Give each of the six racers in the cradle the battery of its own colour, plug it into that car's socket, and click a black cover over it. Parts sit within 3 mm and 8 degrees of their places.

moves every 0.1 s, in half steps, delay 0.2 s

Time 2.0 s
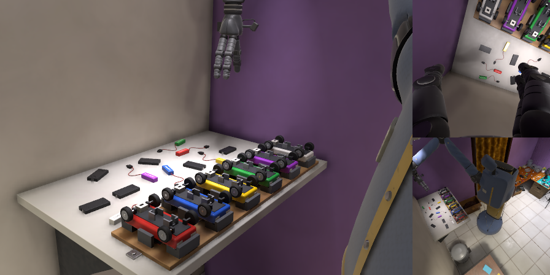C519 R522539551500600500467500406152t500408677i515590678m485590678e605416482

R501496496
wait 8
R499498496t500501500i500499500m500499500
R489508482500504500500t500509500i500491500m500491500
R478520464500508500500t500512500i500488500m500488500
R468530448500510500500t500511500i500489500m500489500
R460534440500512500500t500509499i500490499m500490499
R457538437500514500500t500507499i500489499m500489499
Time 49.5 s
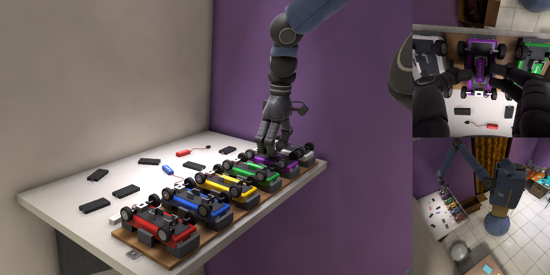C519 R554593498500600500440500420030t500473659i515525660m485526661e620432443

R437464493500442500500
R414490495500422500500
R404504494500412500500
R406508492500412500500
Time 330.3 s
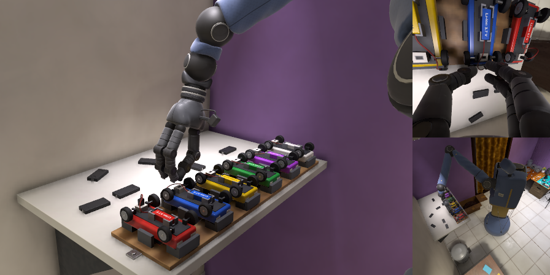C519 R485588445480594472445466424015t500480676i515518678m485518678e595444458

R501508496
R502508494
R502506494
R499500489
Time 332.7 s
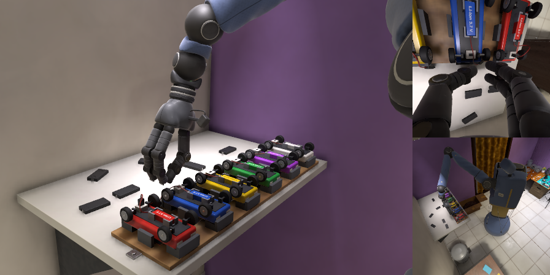C519 R478587442483595474442469425015t500480676i515518678m485518678e588447461

R487504502510508482500e437506508
R487504502509508484500
R485504502509508484500
R485504502511510485500
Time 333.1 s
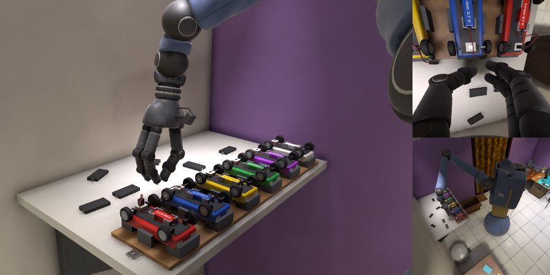C519 R475589443494598481434482427015t500480676i515518678m485518678e576447463

R487504502511508485500
R491502501508506486500
R496500499
R501498498502502499500
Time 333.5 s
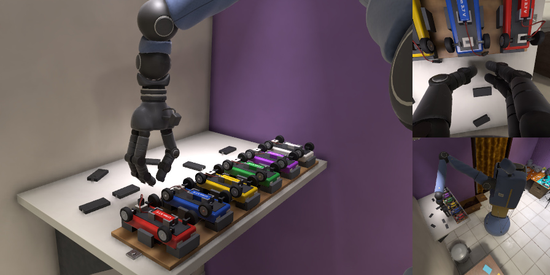C519 R472590444504599488429495430015t500480676i515518678m485518678e564449463

hold
R502496499500500500500
hold
hold
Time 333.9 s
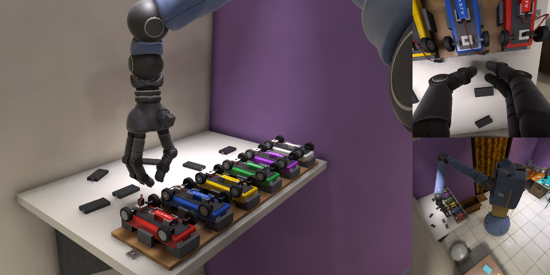C519 R472590444505599489428496431015t500480676i515518678m485518678e563449463

R496500493501518496500i500499500m500499500
R493504489501536490500t500504499i500497499m500496499
R489508488500546485500t500502500i500499500m500498500
R487508488501550484500t500505499i500496499m500496499e460530509
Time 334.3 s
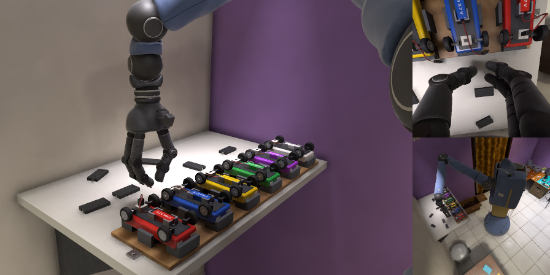C519 R471591443507599488420499441014t500481676i515517678m485517678e560452464

R488508486503552482500t500500501i500501500m500501500
R488506486503554482500i500501500m500501500
R488508484503554482500
R488508486506552481500t500499500
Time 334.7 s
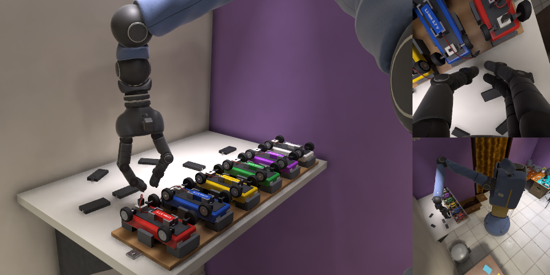C519 R468593441515598485404511475010t500483677i515516678m485516678e553458466

R488508486506552481500
R488510486508552481500e455518497
R493510488508548481500
R500510487507542483500
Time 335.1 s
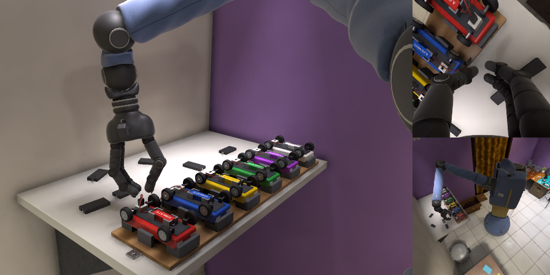C519 R465595439521596482403523510012t500482677i515517678m485516678e544463466

R507514490506536487500
R511516491503530490500
R513514491503526490500
R513512491505522491500
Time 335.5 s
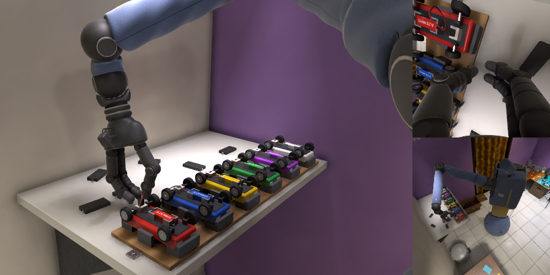C519 R466599437526594480414532539012t500482677i515517678m485516678e540466467

R508506494504514495500
hold
R502496499
hold
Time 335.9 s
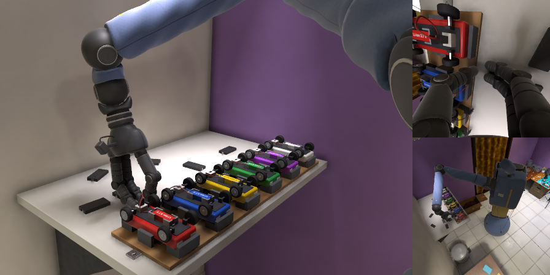C519 R467601435528593478422536551012t500482677i515517678m485516678e540469467

hold
R506498495
R511498493
R513498491
R511500491502500499500
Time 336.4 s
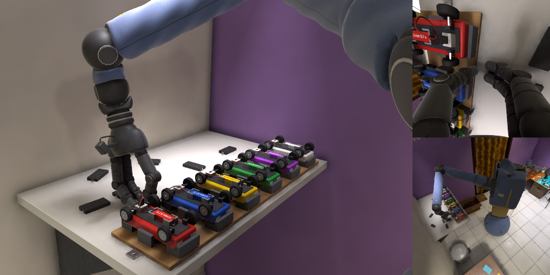C519 R468602435528593478421536551012t500482677i515517678m485516678e541469468

R511500491
R511498491
R511498493501500498500
R511500493
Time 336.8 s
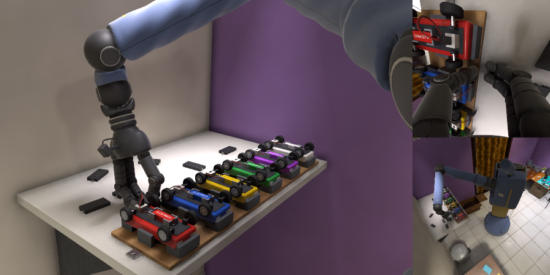C519 R470602434529593479422536551012t500482677i515517678m485516678e541469468

R511500491502498499500
R511500491
R511500493506498495500
R509500497514498490500
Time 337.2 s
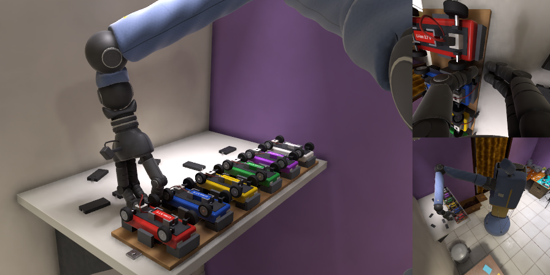C519 R472603432530593480422536551012t500482677i515517678m485516678e541469468

R504500501516496488500
R499498504
R498498508
R497498510
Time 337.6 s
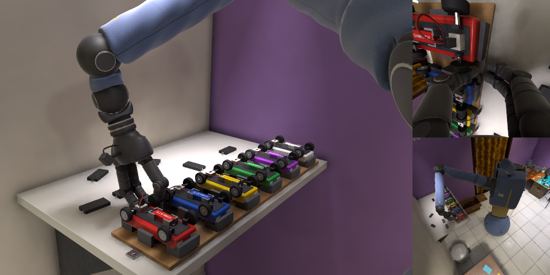C519 R473603432536593489423537552011t500482677i515516677m485516678e532464463

R495498509i500501501
R494498506
R496496507
R497496510
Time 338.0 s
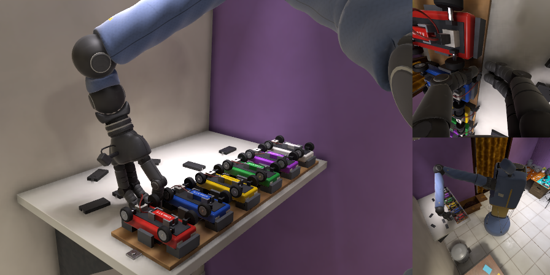C519 R471603435536592488423537552011t500482677i515515677m485516678e531464463

R499498510i500503501e486490492
R501498511e485484489
R501496509e486486490
Ri500504501e493498496
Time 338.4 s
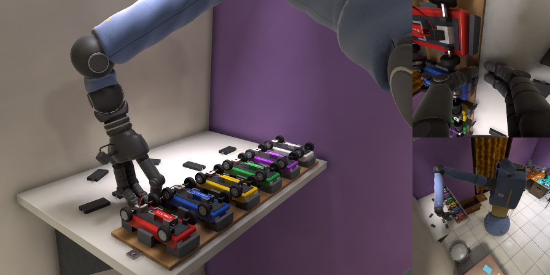C519 R471603437536592488423537552011t500482677i515515677m485516678e530461462

hold
Ri500504502
hold
R501496496t500492500i500511502m500507500
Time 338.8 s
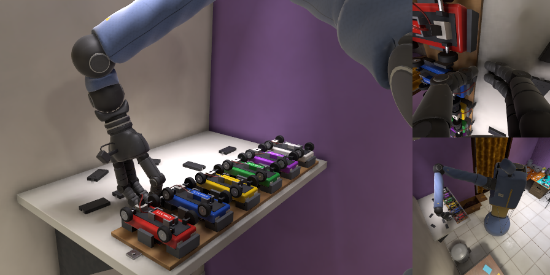C519 R471603438536592488423537552011t500482677i515516678m485516678e529460461

R499492491t500490500i500515501m500509500
R493486489t500490500i500517501
R490476491t500493500i500514501
R488468498t500498500i500509500
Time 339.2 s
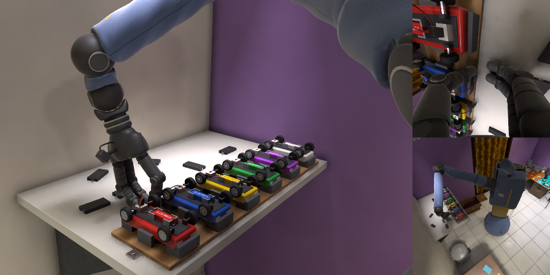C519 R470602437536593488423537552029t500474677i515526678m485524678e529460461

R482462511t500501500i500498499
R483464520499494502500i500494499
R496478522493476508500i500493499
R508490521489460515500i500495500
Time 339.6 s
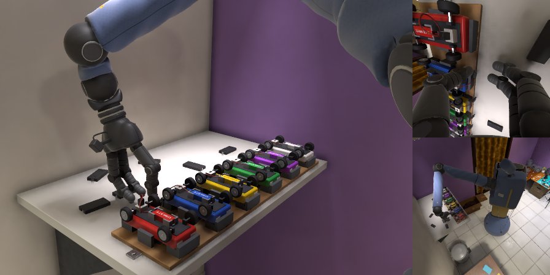C519 R466595439536593489422536551033t500472677i515530678m485525678e528456459

R514496521488452519500
R514496523488448519500
R514494523490448518500
R512494522492448519500
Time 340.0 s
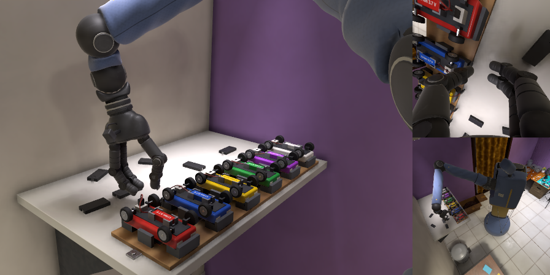C519 R468595444527596491406529519030t500473677i515526678m485525678e538455461

R512494522492448519500
R514496523493446517500
R514494523495446515500e537484501
R512494522497446516500e537478497
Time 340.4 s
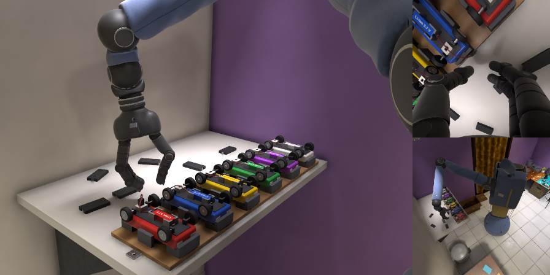C519 R470594450516598494405514474030t500473677i515526678m485525678e549453463

R512494522499446516500
R514496523499448516500
R514496523499448516500
R513494521502452515500
